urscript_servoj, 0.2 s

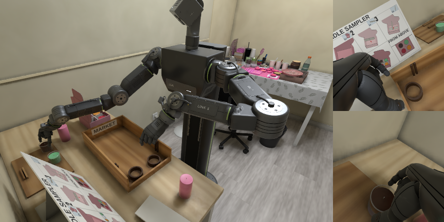R joints 50 13 7 39 -25 -58 76, 693 -434 60, 33 9 -94, 24 -97 0, 41, tips 13 3 104, 12 76 106, 5 37 62, -8 34 55, -18 33 50. L joints 83 54 -94 136 44 -66 94, 436 84 211, -2 -30 -95, -100 6 0, 34, tips 13 -7 104, 13 -71 105, 5 -36 62, -8 -34 55, -18 -33 50. Torso joints 744. Base. Camera 815 512 682, -65 -57 -51, -67 75 1
servoj([0.8642, 0.2254, 0.1292, 0.6889, -0.4380, -1.0158, 1.3327]) # right
rq_move(125) # right
set_thumb([0.013, 0.003, 0.104]) # right
set_index([0.012, 0.076, 0.106]) # right
set_middle([0.005, 0.037, 0.062]) # right
set_ring([-0.008, 0.034, 0.055]) # right
set_little([-0.018, 0.033, 0.050]) # right
servoj([1.4544, 0.9387, -1.6387, 2.3737, 0.7621, -1.1574, 1.6409]) # left
rq_move(147) # left
set_thumb([0.013, -0.007, 0.104]) # left
set_index([0.013, -0.071, 0.105]) # left
set_middle([0.005, -0.036, 0.062]) # left
set_ring([-0.008, -0.034, 0.055]) # left
set_little([-0.018, -0.033, 0.050]) # left
set_torso([0.744])
set_base([0.000, 0.000, 0.0000])

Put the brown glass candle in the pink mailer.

servoj([0.8674, 0.2262, 0.1282, 0.6766, -0.4398, -1.0069, 1.3376]) # right
rq_move(129) # right
set_thumb([0.013, 0.004, 0.104]) # right
set_middle([0.005, 0.037, 0.063]) # right
set_little([-0.018, 0.033, 0.051]) # right
set_middle([0.005, -0.036, 0.061]) # left
set_little([-0.017, -0.033, 0.049]) # left
set_base([0.000, 0.000, 0.0002])
